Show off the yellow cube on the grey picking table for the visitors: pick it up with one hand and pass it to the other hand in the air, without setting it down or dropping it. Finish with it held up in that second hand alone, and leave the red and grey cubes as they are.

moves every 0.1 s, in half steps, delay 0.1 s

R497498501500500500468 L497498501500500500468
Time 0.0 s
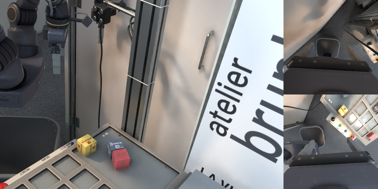C534 R448624465500600500510500400110e373563485 L473640562500600500509500400110e410568607

R508510496500494500500 L489500494497504497500
R521530486500486500500 L478500484491510489500
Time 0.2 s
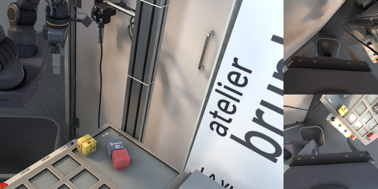C534 R448624465500600500510500401110e373563485 L473640562500600500509500400110e410568607

R535552476500478500500 L466502468485518482500
R544568468500472500500 L459504453482522479500
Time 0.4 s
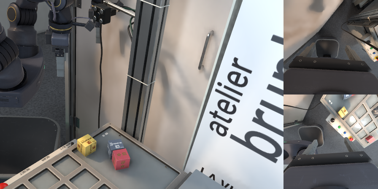C534 R451628463500600500516500401084e375563484 L470641560505600496505496400095e408567609

R547576465498468499500 L457506437480524479500
R550580464499468497500 L460506430478524478500
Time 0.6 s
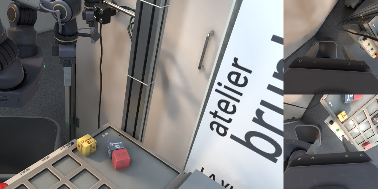C534 R456636459499600500527501404078e381564482 L466641555511599489496489401078e403565612

R548582463501468498500 L463506427476524477500
R545582464501470498500 L469506427476522477500
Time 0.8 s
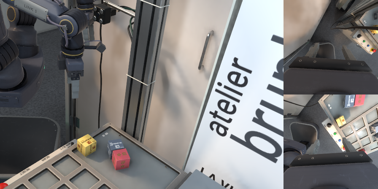C534 R462644455500600500538500407078e388565479 L462642547518596479486482403078e400564613

R541584465498470499500 L475502424476522477500
R541586465498470499500 L475502422477524475500
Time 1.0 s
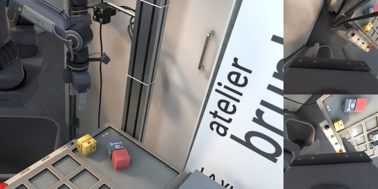C534 R466653451500600501548501412078e395567476 L459643539524592470477475406078e398564614

R538586468499470497500 L479500424477524475500
R532584473499470497500 L484498427477522475500
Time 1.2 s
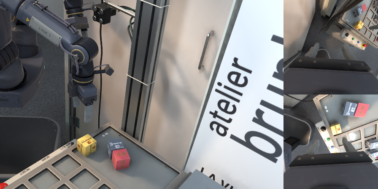C534 R471662448499600500557501418078e402571473 L457643531528587460466470411078e397563614

R523568480499472497500 L488496439480518479500
R515546488498480499500 L492494455485514482500
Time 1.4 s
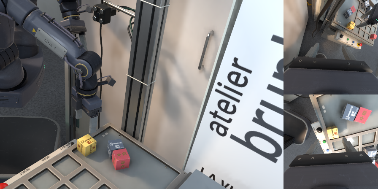C534 R474671445500600500566501424078e408574469 L455643523532581451457466416078e398563612

R506524496498488499500 L494494473489510490500
hold
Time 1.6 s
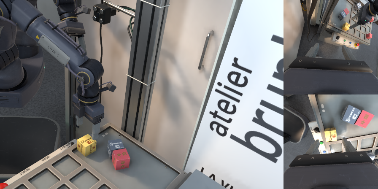C534 R475676444500600500570500429078e411577467 L455643519534577445451465420078e398563611

L497500501498500499500
hold
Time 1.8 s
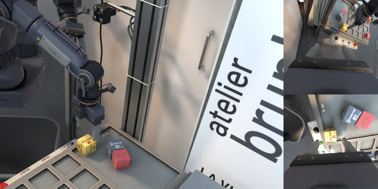C534 R475676444500600500571500430078e412577467 L455643518534575444450464421078e399564611

R498498499 L497498501
hold
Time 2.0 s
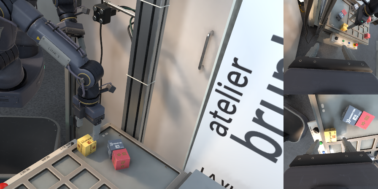C534 R475676444500600500571500430078e412577467 L455643518534575444450464421078e398564611

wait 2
R497496503 L497498503
hold
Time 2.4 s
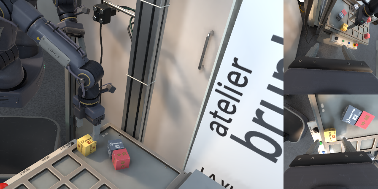C534 R475676443500600500571500430078e412577467 L455643518534575444450464421078e398564611

hold
hold
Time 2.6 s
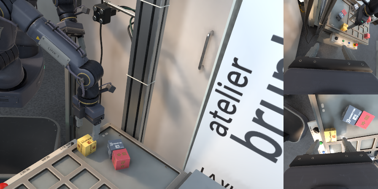C534 R475676444500600500571500430078e412577467 L455642518534575444450464421078e398564611

R497524503
R499550504503498499500
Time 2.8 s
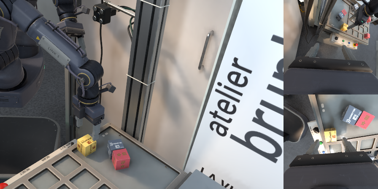C534 R475676444500600500571500430078e412577467 L455642518534575444450464421078e398564611

R497566501
R497564501
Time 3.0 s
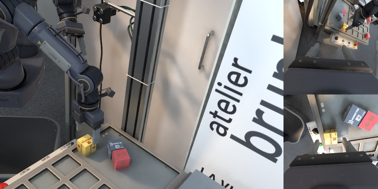C534 R475683444500600501572500430078e414579466 L455642518534575444450464421078e398564611

R497552501
R499536502498500499500
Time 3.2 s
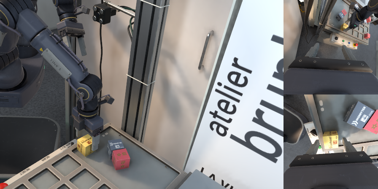C534 R475690444500600501572501430078e416582464 L455642518534575444450464421078e398564611

R499516502
hold
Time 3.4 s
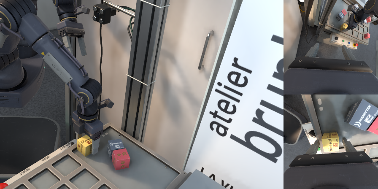C534 R475693444500600500572500430078e418583463 L455642518534575444450464421078e398564611

R497498501
hold
R497498501500500500468
R499498502
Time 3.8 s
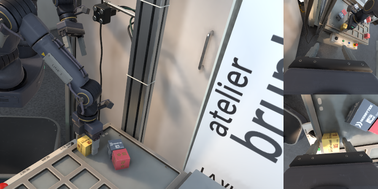C534 R475693444500600500572500430078e419584463 L455642518534575444450464421078e398564611

hold
hold
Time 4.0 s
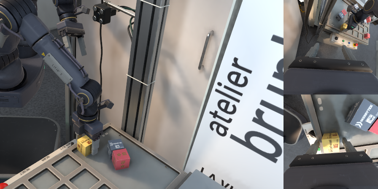C534 R475693444500600500572500430075e419584463 L455642518534575444450464421078e398564611

hold
hold
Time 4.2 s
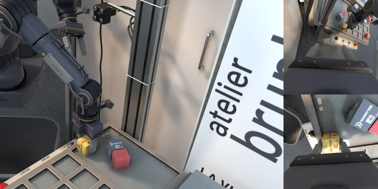C534 R475693444500600500572500430048e419584463 L455642518534575444450464421078e398564611

R497498501500500500497
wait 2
R499480502 L496496486496506492500
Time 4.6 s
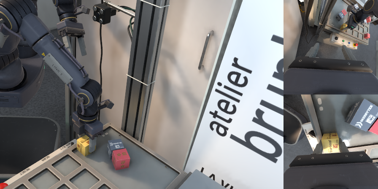C534 R475693444500600500572500430047e419584463 L455642518534575444450464421078e398564611

R499460502 L497494472490510486500
R499438502 L497492459484514480500
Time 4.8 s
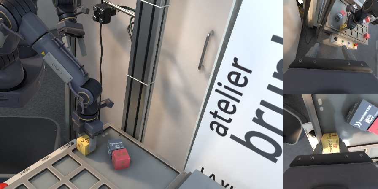C534 R475691444500600500572500430047e418583464 L454642516535573442447464423078e398564611

R497430501500502500500 L499492453482516477500
R496422507500504500500 L499490453481516475500
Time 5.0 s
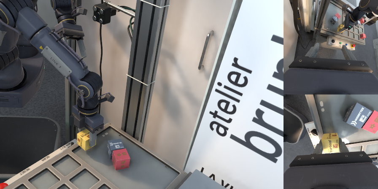C534 R475685444500600500572500430047e416581465 L454641511537567435440464428078e399564610

R494422513500508500500 L501488454482516473500
R492422523500510500500 L501486458480516472500
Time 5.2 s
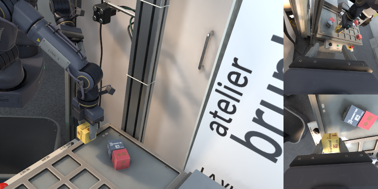C534 R475677445500600500570500429047e412578467 L455641506539559429433465434078e400564607

R490426530500512500500 L502486461482516473500
R487428538500514500500 L506488464482514471500
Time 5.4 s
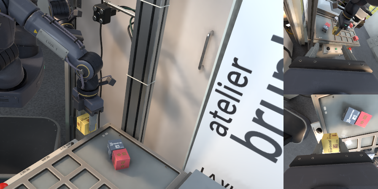C534 R474669447500600500567500426047e409575469 L455639502540550423426468441078e401565604

R486430542500516500500 L506488464483512469500
R485432546500516500500 L505488466481512468500
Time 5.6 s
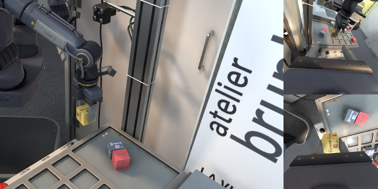C534 R473661451500600500563500423047e405572472 L456638498540541418420472447078e402565600

R482436547500516500500 L506488468481510468500
R481438551500518500500 L508490469483508469500
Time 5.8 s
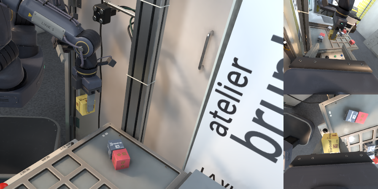C534 R472655456501600500559500419047e401569474 L456637494541530414415478452078e402566596

R481440551501520503500 L508490469483506469500
R482442547501518503500 L508490471483504467500
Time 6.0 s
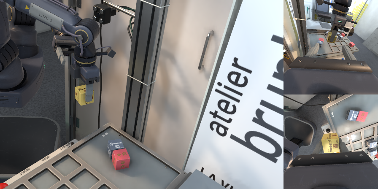C534 R470648461501600500553499415047e397568476 L458636490541521411412485455078e404568591

R482446541500516500500 L507492473485504470500
R486454531500514500500 L507494479487502475500
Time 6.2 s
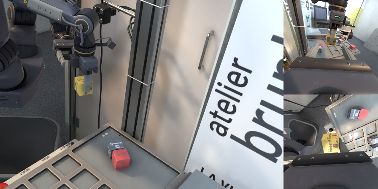C534 R468643465500600500547500412047e394566478 L458636487542511410410493457078e405570585

R488466523500510500500 L505494485489502482500
R494482513 L503496492493500489500
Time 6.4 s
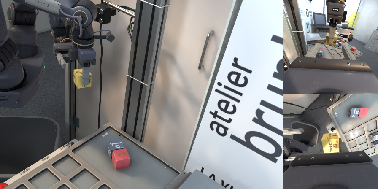C534 R467638468500600500543500410047e391566479 L459635485542503409409499458078e407573581

hold
hold
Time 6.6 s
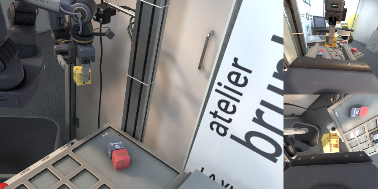C534 R467637469500600500542500409047e390565479 L460635484542500409409500458078e408574579

hold
L510500476e499510478
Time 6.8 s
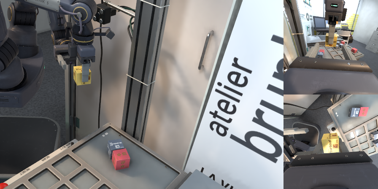C534 R467637469500600500542500409047e390565479 L460635484542500409409500458078e408574579

L523500449
L529502432
